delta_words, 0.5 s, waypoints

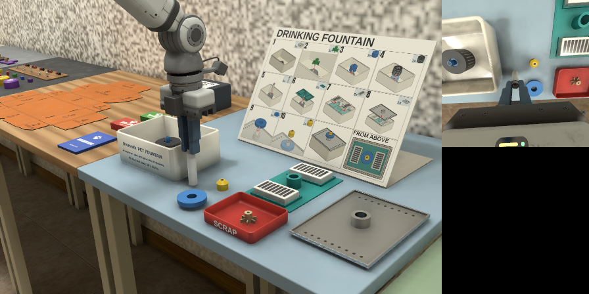R -81 355 912, -1 100 0, 72 1 -69, 14. Camera 444, -2 37 93, 100 6 0

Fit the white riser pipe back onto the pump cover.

R left 13 up 82 away 28 tipaway 0 close 14
